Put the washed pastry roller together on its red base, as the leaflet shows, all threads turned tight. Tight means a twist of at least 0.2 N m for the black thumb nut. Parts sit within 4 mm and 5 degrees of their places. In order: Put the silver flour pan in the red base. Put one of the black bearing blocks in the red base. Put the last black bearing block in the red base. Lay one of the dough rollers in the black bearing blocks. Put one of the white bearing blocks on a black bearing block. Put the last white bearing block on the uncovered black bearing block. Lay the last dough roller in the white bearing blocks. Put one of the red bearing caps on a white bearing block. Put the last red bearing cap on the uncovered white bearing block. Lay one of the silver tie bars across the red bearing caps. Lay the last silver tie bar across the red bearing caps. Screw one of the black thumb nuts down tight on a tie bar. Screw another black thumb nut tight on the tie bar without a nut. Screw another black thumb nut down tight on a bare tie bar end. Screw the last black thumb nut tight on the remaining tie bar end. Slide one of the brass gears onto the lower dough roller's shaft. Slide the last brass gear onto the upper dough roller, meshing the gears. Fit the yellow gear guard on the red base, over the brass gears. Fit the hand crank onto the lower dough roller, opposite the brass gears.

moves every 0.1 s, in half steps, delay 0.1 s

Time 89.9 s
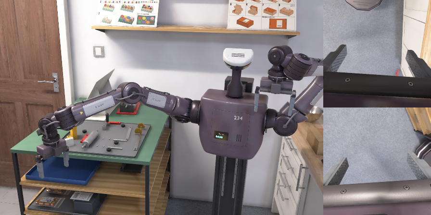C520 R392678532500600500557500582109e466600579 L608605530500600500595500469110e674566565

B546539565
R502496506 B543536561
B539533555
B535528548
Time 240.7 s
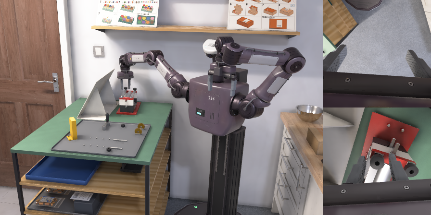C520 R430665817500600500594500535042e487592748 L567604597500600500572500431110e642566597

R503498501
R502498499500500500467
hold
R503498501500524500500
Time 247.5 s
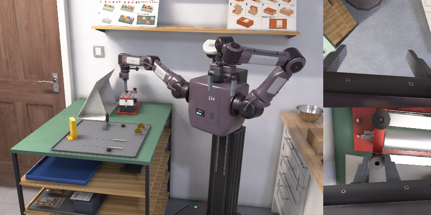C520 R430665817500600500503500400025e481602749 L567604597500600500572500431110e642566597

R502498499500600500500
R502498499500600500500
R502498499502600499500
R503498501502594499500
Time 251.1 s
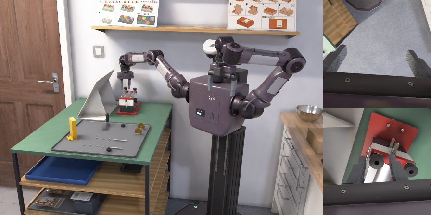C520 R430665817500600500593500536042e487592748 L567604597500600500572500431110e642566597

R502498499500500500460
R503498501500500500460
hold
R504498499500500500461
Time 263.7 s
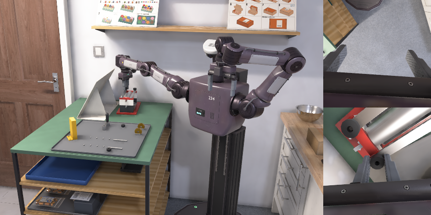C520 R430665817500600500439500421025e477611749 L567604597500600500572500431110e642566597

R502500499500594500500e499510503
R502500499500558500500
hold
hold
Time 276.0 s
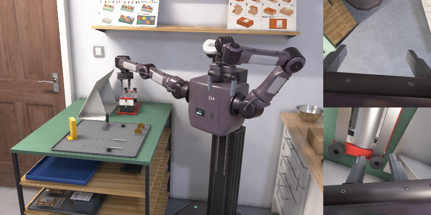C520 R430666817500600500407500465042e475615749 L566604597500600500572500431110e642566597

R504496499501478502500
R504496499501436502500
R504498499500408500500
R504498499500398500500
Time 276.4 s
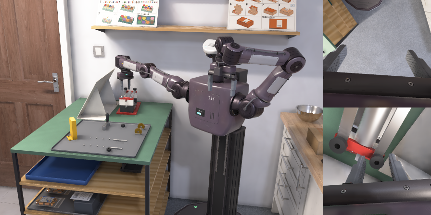C520 R430666817500600500417500444042e476613749 L567604597500600500572500431110e642566597

R504498499500398500500
R504498499500398500500
R504498501500400500500
R504498501500400500500
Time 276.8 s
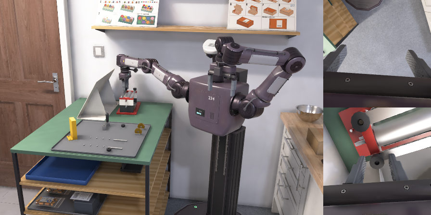C520 R430666817500600500481500402042e479605750 L567604597500600500572500431110e642566597

R502498499501422502500
R502498499501464502500
hold
hold
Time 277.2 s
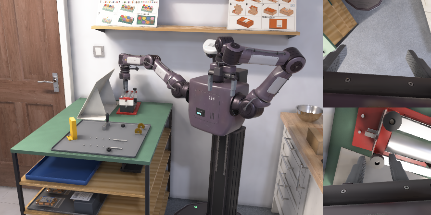C520 R430666817500600500536500407042e483600750 L567604597500600500572500431110e642566597

R504496501500502500460
R504496501500500500460
R504498499500500500460
hold
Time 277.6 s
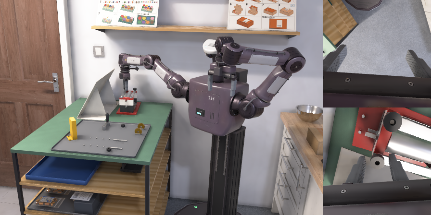C520 R430666817500600500535500407042e482600750 L566604597500600500572500431110e642566597

R502498499500500500471
hold
R502498499500524500500
R502498499500568500500
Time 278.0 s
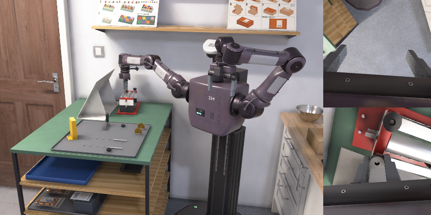C520 R430666817500600500535500406025e482600750 L567604597500600500572500431110e642566597

R502498499500598500500
R502498499500606500500e481536500
R504498499500584500500
R506498498500540500500
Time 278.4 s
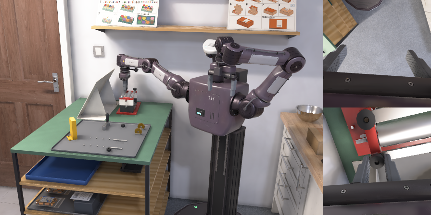C520 R430666817500600500473500404025e479606749 L566604597500600500572500431110e642566597

hold
hold
hold
R506498498500524500500
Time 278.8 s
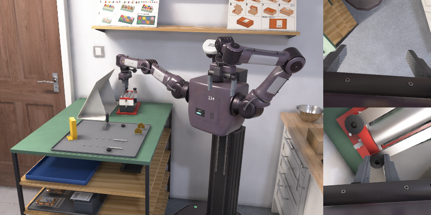C520 R430666817500600500457500410023e478607749 L566604597500600500572500431110e642566597

R506498498500544500500
R504498499500532500500
R504498499500514500500
hold
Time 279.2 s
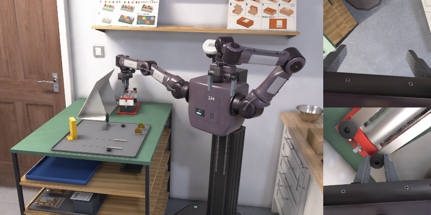C520 R430666817500600500441500419023e477609749 L567604597500600500572500431110e642566597

hold
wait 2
R505498496
hold
hold
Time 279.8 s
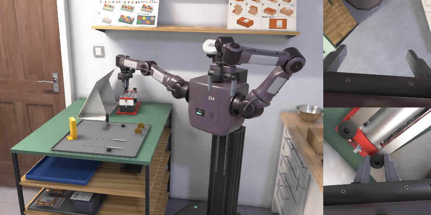C520 R430666817500600500440500420023e477609749 L566604597500600500572500431110e642566597

hold
R505498496500538500500
R505498496500570500500
R505498496500554500500
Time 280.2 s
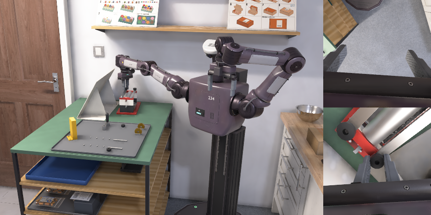C520 R430666817500600500432500426023e477610749 L567604597500600500572500431110e642566597

hold
hold
R504498499501506502510
R504498499501506502509
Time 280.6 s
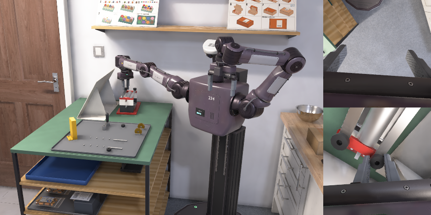C520 R430666817500600500418500443024e476612749 L567604597500600500572500431110e642566597

hold
hold
hold
hold
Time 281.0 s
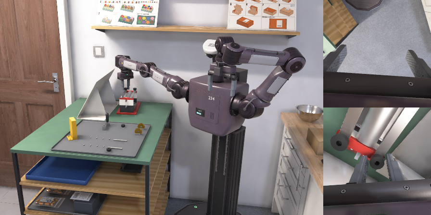C520 R430666817500600500417500444034e476612749 L567604597500600500572500431110e642566597

R504496499
R504486499
R504474499500498500500
R504466494500492500500
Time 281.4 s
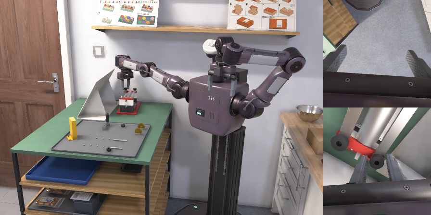C520 R430664817500600500417500445033e476612749 L567604597500600500572500431110e642566597

R502464489500484500500
R502464476500466500500
R502466461500444500508
R503470446498422501500
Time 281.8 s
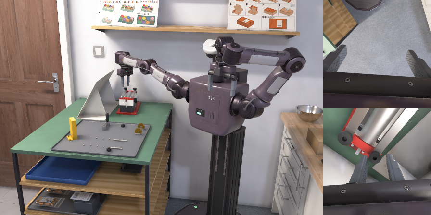C520 R430657814500600500426500433033e477605747 L567604597500600500572500431110e642566597

R504478437498410501500e543416483
R502484432500406500500e559416487
R502490430500404500500e555432488
R502498430500404500500
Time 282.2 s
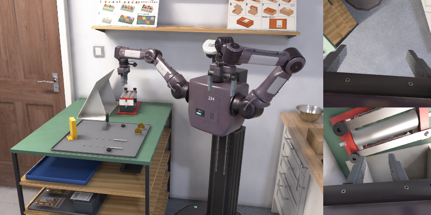C520 R430652801500600500482500402041e486587743 L567604597500600500572500431110e642566597

R499504429500404500500
R498508425500406500500
R499512422500406500500
R498514420497406499500
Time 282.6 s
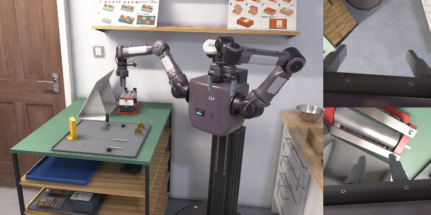C520 R429653784500600501554501416041e497576741 L566604597500600500572500431110e642566597

R498518418497406499500e520494504
R499524416500406500500e520512527
R497526415500404500500e514522535
R496528413498404501500e504524530
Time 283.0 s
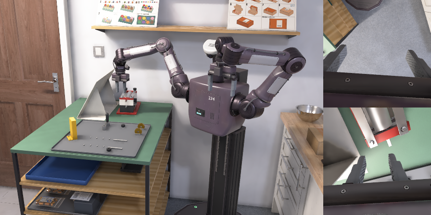C520 R428658766500600500596500473041e502574741 L567605597500600500572500431110e642566597

R497532408498406501500e496520520
R497532408500410500500e488520515
R496532413500418500500e480514504
R496530425500434500500
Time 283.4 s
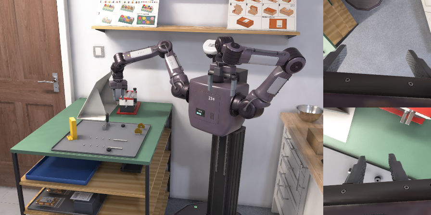C520 R427665746500600500589500545041e502579747 L567604597500600500572500431110e642566597

R497526442500452500500
R498516463498474501500
R499510477498488501500
hold
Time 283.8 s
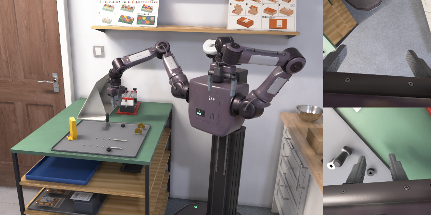C520 R425671733500600500566500575041e498580745 L566604597500600500572500431110e642566598

hold
hold
hold
hold
R501498502
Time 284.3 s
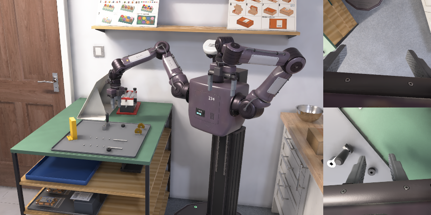C520 R425672731500600500565500576041e498580745 L567604597500600500572500431110e642566598

hold
hold
hold
B500504501
B500517504
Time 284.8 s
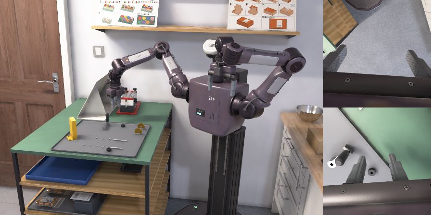C520 R425672732500600500565500576041e498580745 L567604597500600500572500431110e642566597

B501532507
B501541509
B501542509
B501533507
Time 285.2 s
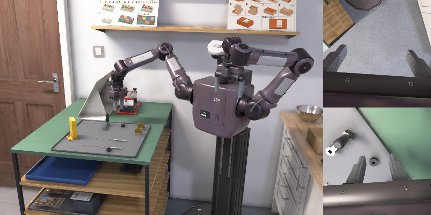C520 R432672720500600500564500577041e505580735 L576604588500600500573500432110e652567590

B500517504
hold
hold
R497502505
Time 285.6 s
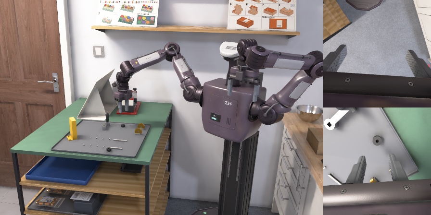C520 R439671711499600500562500578041e510580727 L586605581500600500574501433110e659566585

hold
hold
hold
hold
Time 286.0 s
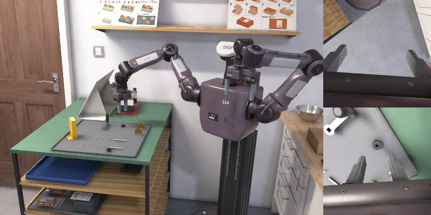C520 R438671712500600500562500578041e510580728 L584605582500600500574500433110e659566585

hold
hold
hold
hold
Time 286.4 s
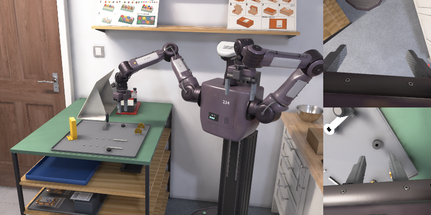C520 R438672712500600500562500578041e510580728 L584604582500600500574500433110e659566585

hold
R502508499
R502520499
R503540501
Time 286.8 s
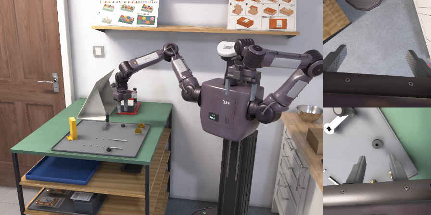C520 R438672712500600500562500578041e510580728 L584604582500600500574500433110e659566585

R504556501
R504562499
R504564499
R504556499
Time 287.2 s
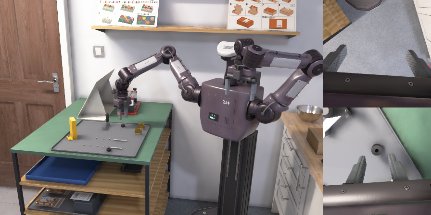C520 R438684712500600500562500578041e507585730 L584604582500600500574500433110e659566585

R502542499
R503526501
R503516501500500500460
R503508501
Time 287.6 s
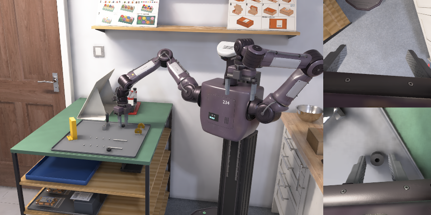C520 R438694712500600500562500578041e503590732 L584604582500600500574500433110e659566585

R503504501
hold
hold
hold
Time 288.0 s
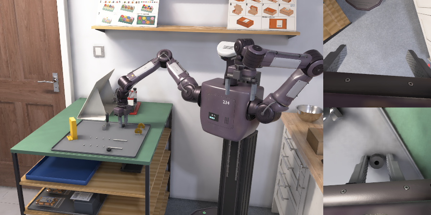C520 R438696712500600500562500578027e503591732 L584604582500600500574500433110e659566585

hold
hold
R502498499
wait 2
R504488501
R504478501
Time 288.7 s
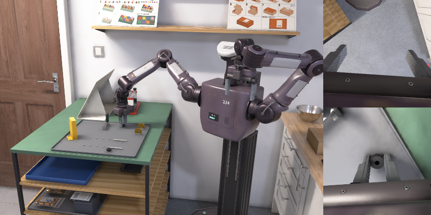C520 R438696712500600500562500578024e503591732 L584604582500600500574500433110e659566585

R504472501501496502500
R505468503500490500500
R509458508500480500500
R513450514500472500500
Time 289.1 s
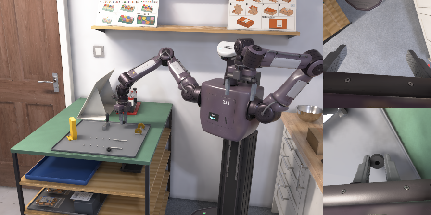C520 R439689712500600500558500582024e505588731 L584604582500600500574500433110e659566585

R518448521500468500500
R522450526500464500500e535474497
R523452530500464500500e535490511
R524456534499464498500e532500519
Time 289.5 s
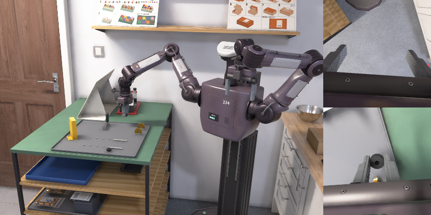C520 R443678717499600500535500594024e512581730 L584604582500600500574500433110e659566585

R524460538499464498500e530504520
R522464541500462500500e528500514
R520466542500462500500e525500511
R519468544500464500500e522494503
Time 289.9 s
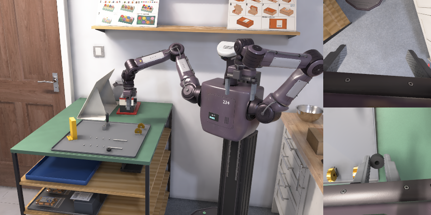C520 R447670726500600500507500600024e520581734 L584604582500600500574500433110e659566585

R518470547500464500500e519486494
R515472550502462499500
R512474553502462499500
R510478556500464500500e506498498
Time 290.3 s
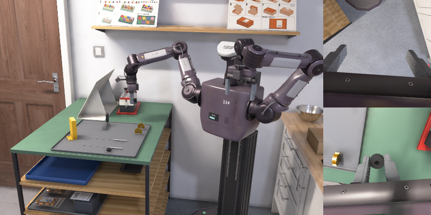C520 R450664737500600500478500598024e525578733 L584604582500600500574500433110e659566585

R507480559500464500500e501502502
R503482560500462500500
R502482563500462500500
R500484563501464502500
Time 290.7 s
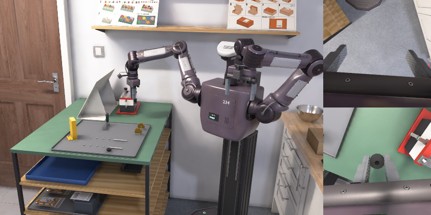C520 R451660750500600500451500587024e525577732 L584604582500600500574500433110e659566585

R497488566501464502500e475506496
R493492568502462499500e466512499
R491498568502464499500
R489500567500466500500
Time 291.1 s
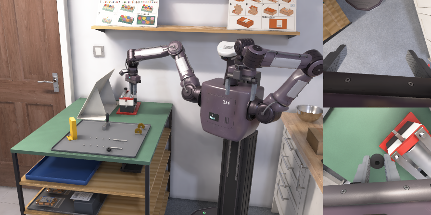C520 R449658765500600500428500570024e519577730 L584604582500600500574500433110e659566585

R488504557500472500500
R489506548501478502500
R493506534501486502500
R496504520501492502500
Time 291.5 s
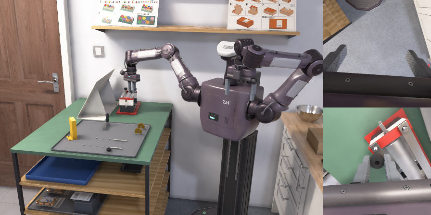C520 R446659777500600500416500554024e510580728 L584604582500600500574500433110e659566585

R499500509
hold
hold
hold
hold
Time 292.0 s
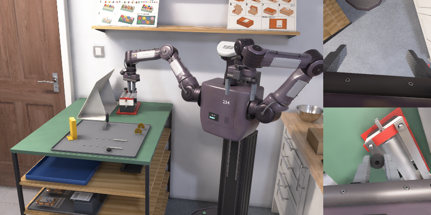C520 R445659779500600500415500552024e509582729 L584604582500600500574500433110e659566585

hold
R504500492
R503502484
R504506480
R503510478499500498500
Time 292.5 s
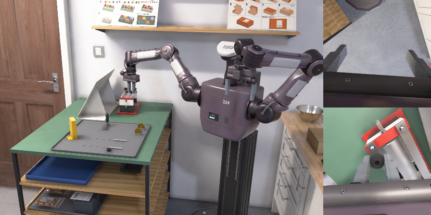C520 R445660777500600500415500553024e510581729 L584604582500600500574500433110e659566585

R503512484
R502514493
R502512499
R503510501
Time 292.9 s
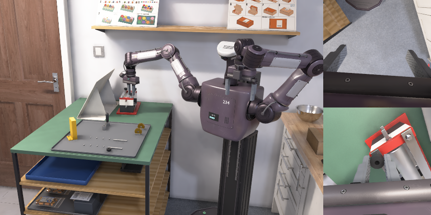C520 R445663774501600500415501553024e511581729 L584604582500600500574500433110e659566585

hold
hold
hold
R503502501500542500500
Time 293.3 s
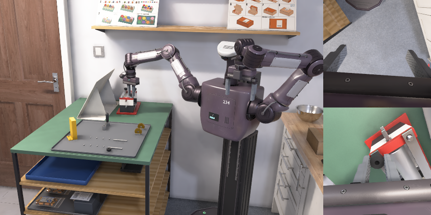C520 R445664774501600500415501553024e510582730 L584604582500600500574500433110e659566585

R503504501500588500500
R503502501500602500500
R503502501500604500500
R503502501502604499500e501514510
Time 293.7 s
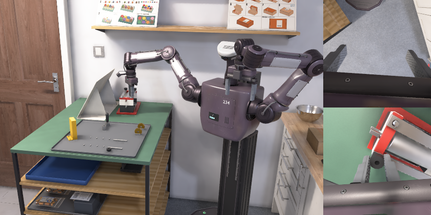C520 R445664774500600499461501592024e510585733 L584604582500600500574500433110e659566585

R503502501502604499500e501504502
R503502501502604499500e501502502
R503504501502604499500e501502502
R503504501502604499500e499500498
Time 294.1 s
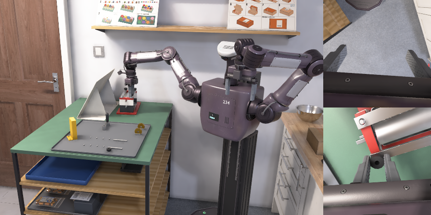C520 R445664774500600499539501592024e511586734 L584604582500600500574500433110e659566585

R503504501502604499500e499500498
R503502501501604497500e497502499
R503502501501604497500e498502501
R503502501502604499500e497500499
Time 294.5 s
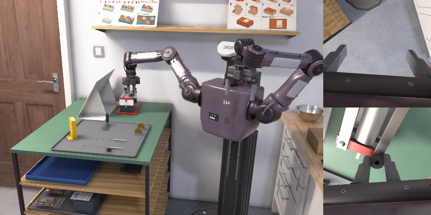C520 R445664774500600499593500537024e511586734 L584604582500600500574500433110e659566585

R503502501501604497500e496500495
R504502501499606498500e496502499
R504502501499604498500e498502501
R504502501499604498500e497500499
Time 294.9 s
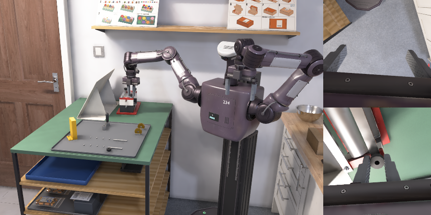C520 R445664774500600500591500459024e511586734 L584604582500600500574500433110e659566585

R504502501499604498500e497502499
R504502501499604498500e496504499
R504502501499604498500e495502497
R504502501499604498500e495500497
